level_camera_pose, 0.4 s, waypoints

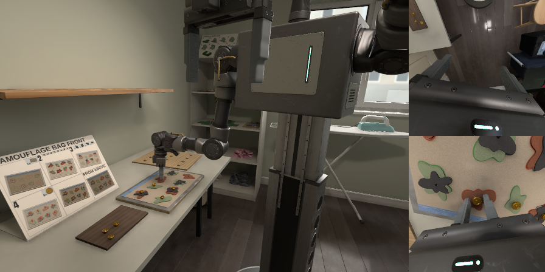R -220 484 1084, 0 100 0, 13 0 -99, 30. L 23 -16 329, 0 100 0, 72 0 -70, 110. Base. Camera 524, 1 23 97, 100 -2 0
R445621521500600500513500401030 L506496332500600500572500430110 B500500500

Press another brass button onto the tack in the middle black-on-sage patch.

R438615516500600500513500401030
